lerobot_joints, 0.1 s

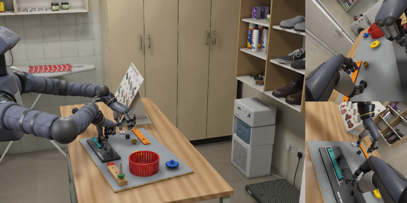R joints 87 42 -97 117 62 -48 35, 489 -40 74, 4 4 -100, 64 77 6, 0, tips 15 37 124, 16 53 126, 7 44 65, -10 42 58, -22 41 52. L joints 61 44 -65 101 62 -46 10, 597 92 77, 19 -18 -96, -68 68 -26, 45, tips 15 -17 124, 21 -77 126, 4 -77 125, -12 -78 122, -27 -80 109. Torso joints 677. Base. Camera 399 -1708 828, 18 93 -32, 98 -19 -1
{"right_j1.pos": 87.2, "right_j2.pos": 41.7, "right_j3.pos": -96.9, "right_j4.pos": 116.7, "right_j5.pos": 61.9, "right_j6.pos": -47.8, "right_j7.pos": 34.8, "right_grip.pos": 0, "right_thumb_x.pos": 15.3, "right_thumb_y.pos": 37.0, "right_thumb_z.pos": 123.9, "right_index_x.pos": 16.4, "right_index_y.pos": 53.2, "right_index_z.pos": 125.5, "right_middle_x.pos": 6.7, "right_middle_y.pos": 44.2, "right_middle_z.pos": 64.7, "right_ring_x.pos": -9.7, "right_ring_y.pos": 41.8, "right_ring_z.pos": 57.8, "right_little_x.pos": -21.5, "right_little_y.pos": 41.1, "right_little_z.pos": 52.4, "left_j1.pos": 60.6, "left_j2.pos": 43.6, "left_j3.pos": -64.5, "left_j4.pos": 101.4, "left_j5.pos": 62.5, "left_j6.pos": -46.2, "left_j7.pos": 9.5, "left_grip.pos": 47, "left_thumb_x.pos": 15.1, "left_thumb_y.pos": -16.8, "left_thumb_z.pos": 124.2, "left_index_x.pos": 20.9, "left_index_y.pos": -76.9, "left_index_z.pos": 125.5, "left_middle_x.pos": 4.2, "left_middle_y.pos": -76.6, "left_middle_z.pos": 125.4, "left_ring_x.pos": -12.4, "left_ring_y.pos": -77.7, "left_ring_z.pos": 121.7, "left_little_x.pos": -27.3, "left_little_y.pos": -79.6, "left_little_z.pos": 109.3, "t1.pos": 677.3, "forward.pos": 0.0, "left.pos": 0.0, "turn_left.pos": 0.0}

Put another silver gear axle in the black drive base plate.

{"right_j1.pos": 87.0, "right_j2.pos": 41.7, "right_j3.pos": -97.0, "right_j4.pos": 116.6, "right_j5.pos": 61.6, "right_j6.pos": -47.9, "right_j7.pos": 34.8, "right_grip.pos": 0, "right_thumb_x.pos": 16.1, "right_thumb_y.pos": 44.3, "right_thumb_z.pos": 121.4, "right_index_x.pos": 17.7, "right_index_y.pos": 45.4, "right_index_z.pos": 122.8, "right_middle_x.pos": 6.7, "right_middle_y.pos": 44.2, "right_middle_z.pos": 65.4, "right_ring_x.pos": -9.8, "right_ring_y.pos": 41.9, "right_ring_z.pos": 57.7, "right_little_x.pos": -20.8, "right_little_y.pos": 40.7, "right_little_z.pos": 52.4, "left_j1.pos": 60.7, "left_j2.pos": 43.6, "left_j3.pos": -64.5, "left_j4.pos": 101.5, "left_j5.pos": 62.4, "left_j6.pos": -46.2, "left_j7.pos": 9.6, "left_grip.pos": 47, "left_thumb_x.pos": 15.3, "left_thumb_y.pos": -16.0, "left_thumb_z.pos": 124.3, "left_index_x.pos": 20.9, "left_index_y.pos": -77.1, "left_index_z.pos": 125.5, "left_middle_x.pos": 4.1, "left_middle_y.pos": -77.2, "left_middle_z.pos": 125.4, "left_ring_x.pos": -12.4, "left_ring_y.pos": -77.7, "left_ring_z.pos": 121.6, "left_little_x.pos": -27.3, "left_little_y.pos": -79.7, "left_little_z.pos": 109.3, "t1.pos": 677.3, "forward.pos": -0.2, "left.pos": 0.0, "turn_left.pos": 0.0}
